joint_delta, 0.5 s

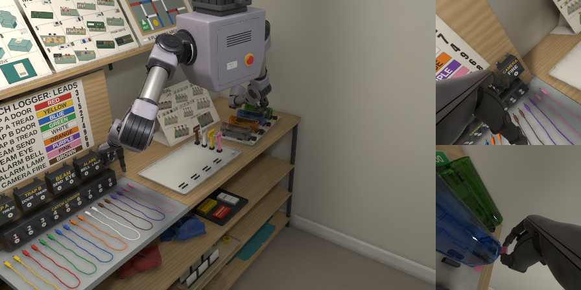R joints 9 22 51 -33 -84 78, 299 -615 99, -55 -23 -80, 11 -97 20, 3, tips 15 34 124, 21 59 125, 5 45 62, -12 43 56, -28 40 51. L joints -57 48 129 -5 -36 52, 245 376 204, 0 0 -100, -100 0 0, 96, tips 15 12 123, 26 -105 124, 5 -106 125, -16 -106 122, -40 -102 103. Torso joints 793. Base. Camera -1073 1016 1060, 65 -59 -49, -68 -73 -2

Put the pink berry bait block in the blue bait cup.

R506498493497502501497t501510497i499489496m500500500r500500500l500500500 L500500500500500501500 B500500500
